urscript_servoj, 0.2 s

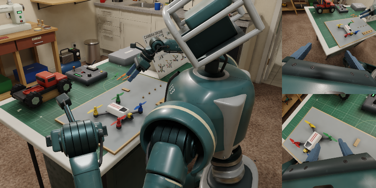R joints 91 83 -85 119 -88 55 1, 469 -297 170, 52 37 -77, 58 -82 0, 60. L joints -9 57 58 143 -72 90 -2, 303 282 269, 59 -56 -58, -69 -72 -1, 110. Torso joints 326. Base. Camera -73 654 674, 39 -78 -48, -89 -45 1
servoj([1.5833, 1.4464, -1.4843, 2.0780, -1.5359, 0.9640, 0.0205]) # right
rq_move(116) # right
servoj([-0.1502, 0.9876, 1.0064, 2.4968, -1.2505, 1.5623, -0.0379]) # left
rq_move(0) # left
set_torso([0.326])
set_base([0.000, 0.000, 0.0000])

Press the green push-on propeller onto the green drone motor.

servoj([1.5918, 1.4732, -1.4711, 2.0909, -1.5094, 0.9843, 0.0031]) # right
